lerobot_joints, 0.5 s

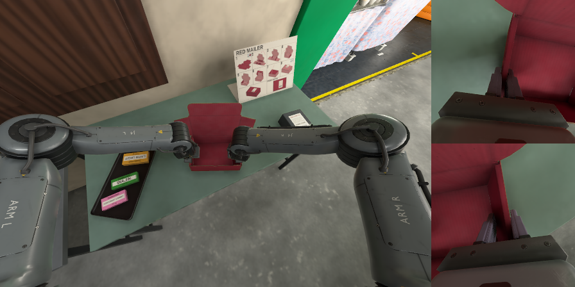R joints 93 17 -122 95 -60 -23 -14, 536 -113 46, 38 -10 -92, 1 -99 11, 33. L joints 94 22 -120 98 -59 -17 -15, 521 120 59, 29 4 -96, 1 -100 -3, 13. Torso joints 420. Base. Head 0 62. Camera 225 -1 735, 47 0 -88, 0 -100 0
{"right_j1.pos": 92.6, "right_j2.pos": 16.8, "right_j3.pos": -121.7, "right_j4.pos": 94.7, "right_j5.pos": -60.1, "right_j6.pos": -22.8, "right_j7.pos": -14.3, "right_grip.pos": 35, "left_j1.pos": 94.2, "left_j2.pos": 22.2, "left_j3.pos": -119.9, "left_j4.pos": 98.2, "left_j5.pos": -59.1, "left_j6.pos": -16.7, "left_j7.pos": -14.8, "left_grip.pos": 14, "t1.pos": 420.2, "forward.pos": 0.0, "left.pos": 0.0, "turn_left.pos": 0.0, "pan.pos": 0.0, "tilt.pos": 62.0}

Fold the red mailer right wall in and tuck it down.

{"right_j1.pos": 91.8, "right_j2.pos": 15.7, "right_j3.pos": -122.5, "right_j4.pos": 93.7, "right_j5.pos": -61.4, "right_j6.pos": -23.6, "right_j7.pos": -13.6, "right_grip.pos": 23, "left_j1.pos": 94.1, "left_j2.pos": 21.7, "left_j3.pos": -119.8, "left_j4.pos": 98.4, "left_j5.pos": -58.9, "left_j6.pos": -16.8, "left_j7.pos": -15.0, "left_grip.pos": 7, "t1.pos": 418.5, "forward.pos": 0.1, "left.pos": 0.3, "turn_left.pos": 0.0, "pan.pos": 0.0, "tilt.pos": 62.0}
